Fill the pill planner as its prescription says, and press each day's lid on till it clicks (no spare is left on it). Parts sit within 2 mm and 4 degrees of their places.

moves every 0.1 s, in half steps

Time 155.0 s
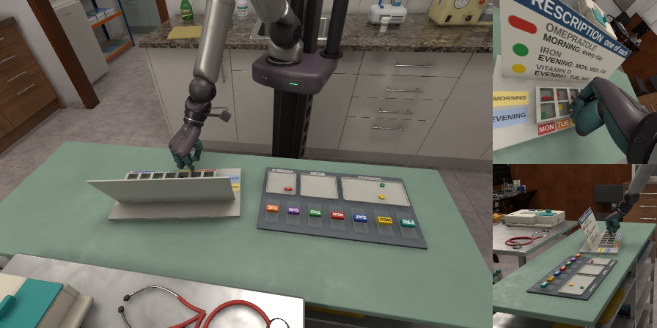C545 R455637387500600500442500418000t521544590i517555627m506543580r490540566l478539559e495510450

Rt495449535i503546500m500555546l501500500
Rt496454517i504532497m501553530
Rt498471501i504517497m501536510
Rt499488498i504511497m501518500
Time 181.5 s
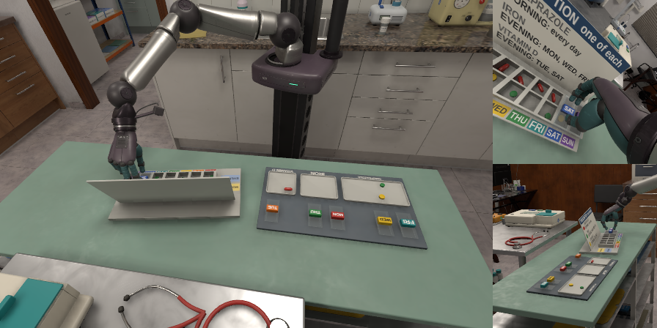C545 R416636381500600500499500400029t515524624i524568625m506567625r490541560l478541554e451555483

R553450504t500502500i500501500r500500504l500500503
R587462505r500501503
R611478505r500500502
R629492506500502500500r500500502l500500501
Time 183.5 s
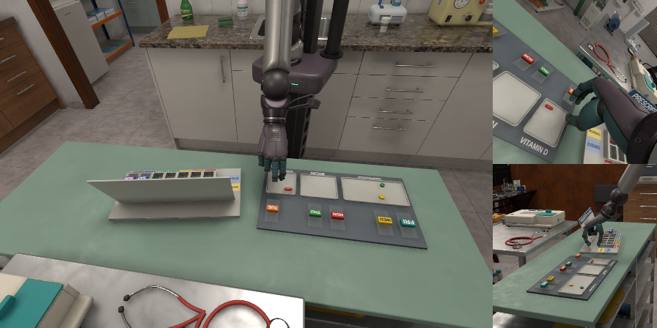C545 R523630372500600500489500401027t515526624i524568625m506568625r490540566l479539559e525502446

R629498455500504500500
R628498453
R628498450500504500500
R628498450
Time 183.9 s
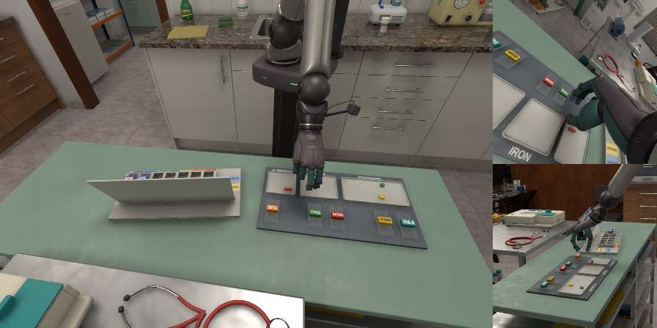C545 R542630365501600500488500401027t515526624i524568625m506568625r490540566l479539559e548505442

R628498450499504501500
R625498451
R625498451499504501500
R625498451
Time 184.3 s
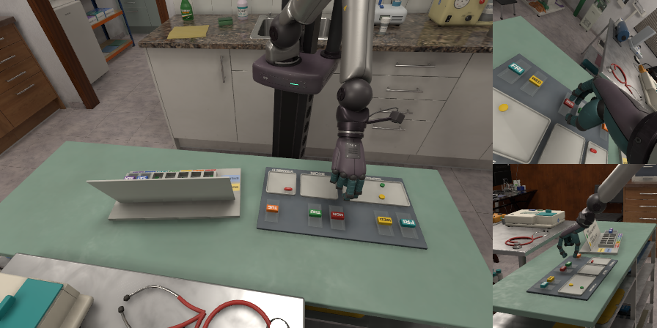C545 R567630354500600500485500401027t515526624i524568625m506568625r490540566l479539559e570513443

R625498451500504500500
R622498451
R618498452
R607500456
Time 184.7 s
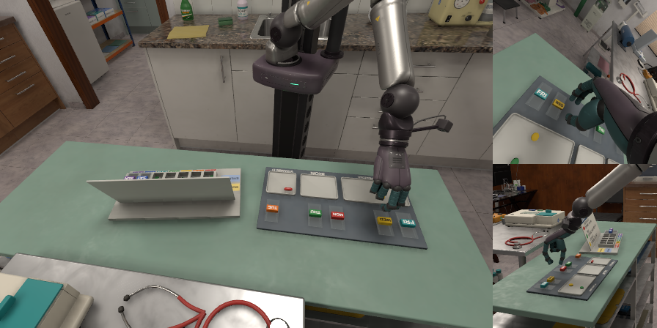C545 R588630345500600501484501401027t515526624i524568625m506568625r490540566l479539559e585523444

R593502462
R569508473
R550512483
R526510491499502499500
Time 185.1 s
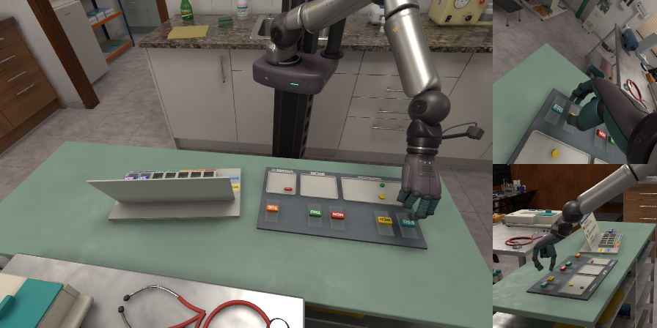C545 R600631340500600501484501401027t515526624i524568625m506568625r490540566l479539559e592532443

hold
hold
hold
R501510501
R504524498
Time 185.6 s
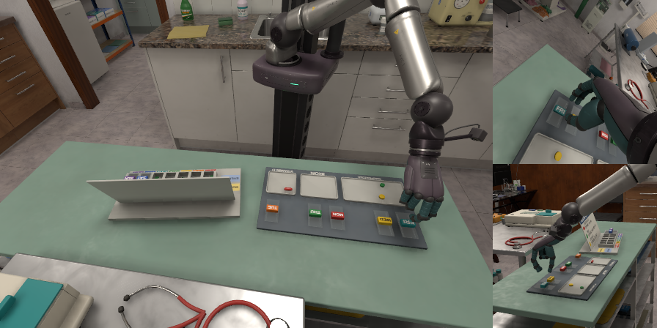C545 R601632339500600500483500401027t515526624i524568625m506568625r490540566l479539559e593534442

R507542495499498501500
R507548495
R504548498
R501544501
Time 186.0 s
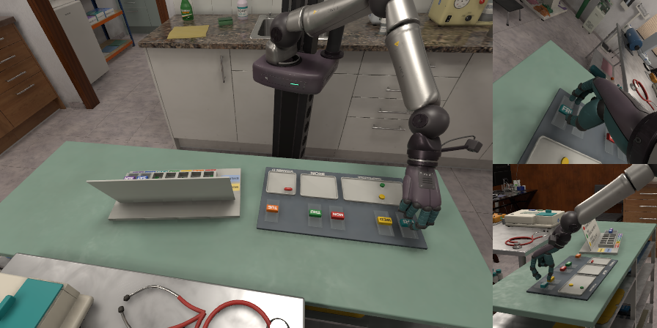C545 R602639338500600500484500401027t515526624i524568625m506568625r490540566l479539559e594540440

R500534503
R499524501
R497512503
hold
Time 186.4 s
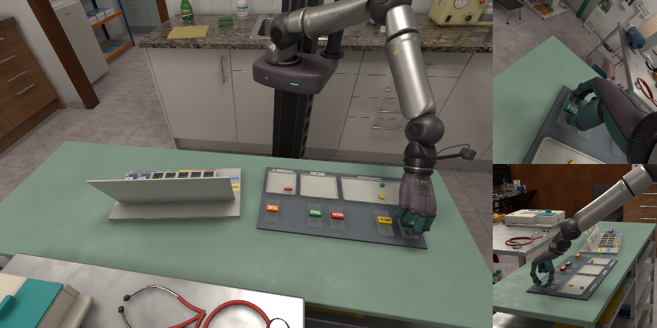C545 R602645338500600500484500401027t515526624i524568625m506568625r490540566l479539559e595543439

hold
R500500503t500505500i500495500m500495500
hold
Rt500505500m500495500
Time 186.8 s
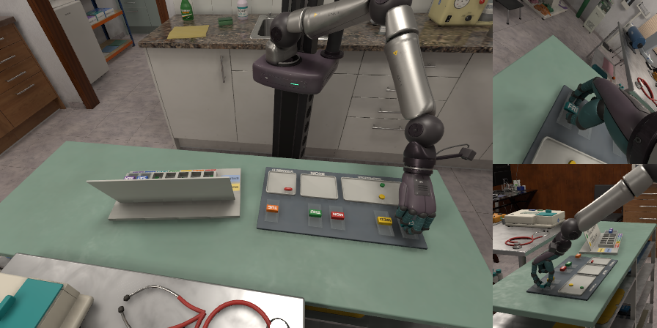C545 R602645339500600500484500401021t515528625i524564625m506564625r490540566l479539559e595543439

R499500501t500506500i500495500m500495500
Rt500506500i500495500m500495500
Rt500507500i499500500m500499500
Rt500503499i499499499m500499499
Rt500507498i499497499m500497499r500500499
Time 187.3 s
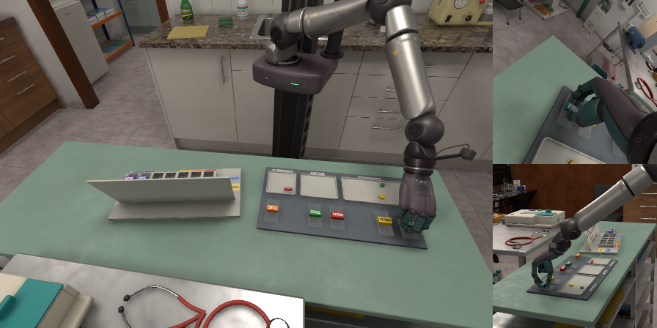C545 R602645338500600500484500401016t515531625i523562625m506562626r490540566l479539559e595543439

Rt501509497i500494499m500494498r500500497l500500497
Rm500495498
Rr500500497l501500497
Rr500500497l501501498
Rl501501498
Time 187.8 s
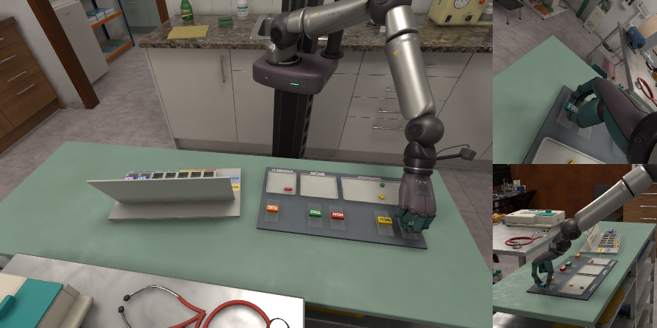C545 R602645338500600500484500401014t515532625i524561626m506561625r490540561l479540555e595543439

Rr500500497l500500498
R499498504l500500498
R499486504
R497472503r500501498l500501499
R493450505
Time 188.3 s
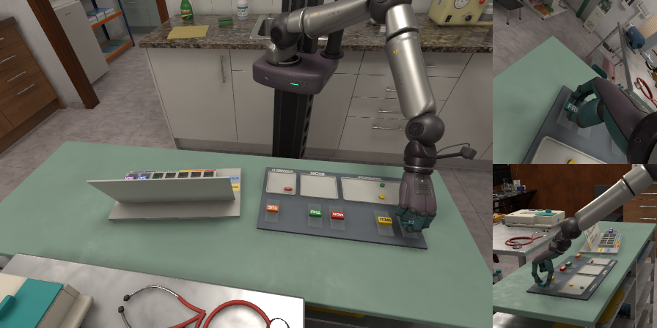C545 R602644339500600500484500401014t515532625i524561626m506561625r490540559l479540553e595542439

R482436508
R454440521
R423456535500498500500r500501499l500501499
R394476547
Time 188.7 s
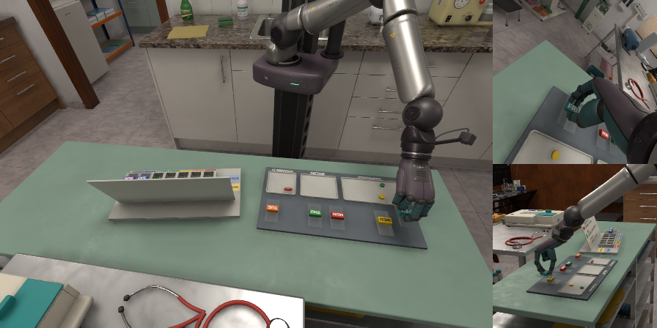C545 R596635341500600500484500401014t515532625i524561626m506561625r490541558l478541553e591532442

R381488552
R378496555500496500500
R377498556
R377498556500496500500
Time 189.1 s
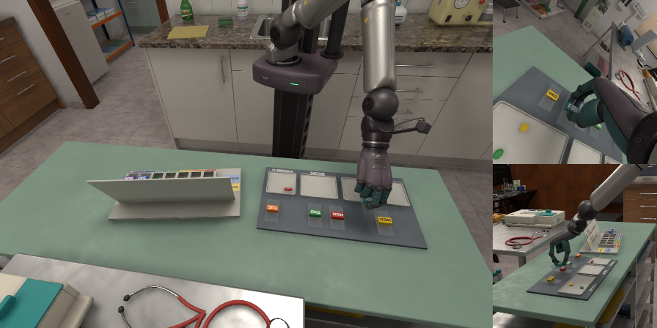C545 R578633349500600499486499401014t515532625i524561626m506561625r490541558l478541552e579520442

R377498556503496500500
R377498556501496499500
R376498555500496500500
R376498555500496500500
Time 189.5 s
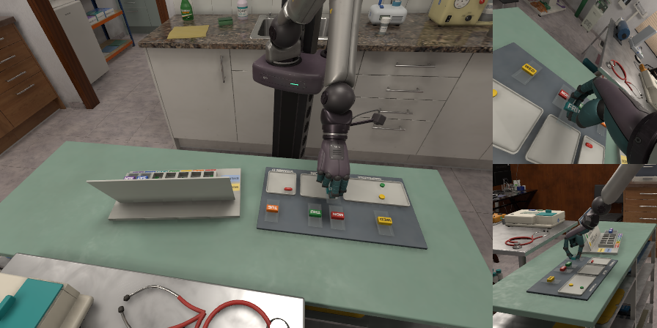C545 R554633360500600500488500401014t515532625i524561626m506561625r490541557l478541552e560510440

R378498555500496500500
R378498555500496500500
R377498554500496500500
R377498554500496500500
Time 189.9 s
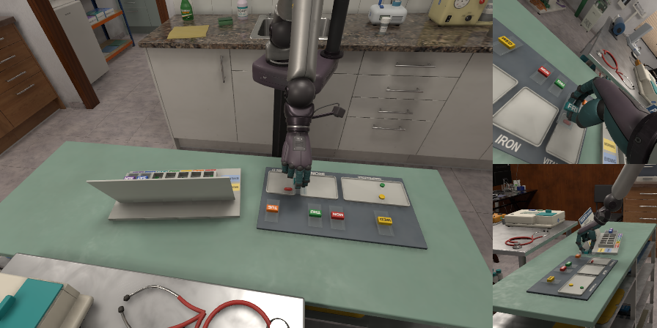C545 R533633369500600500491500400014t515532625i524561626m506561625r490541557l478541552e538505441

R374498551501496499500
R374498548501496499500
R371498543501496499500
R369498536500496500500
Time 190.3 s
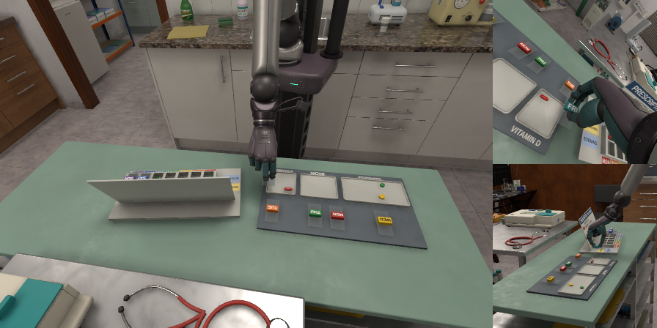C545 R514633376500600500493500400014t515532625i524561626m506561625r490541557l478541552e514504447

R367498531500496500500
R365500524
R365500522499496499500
R363500515
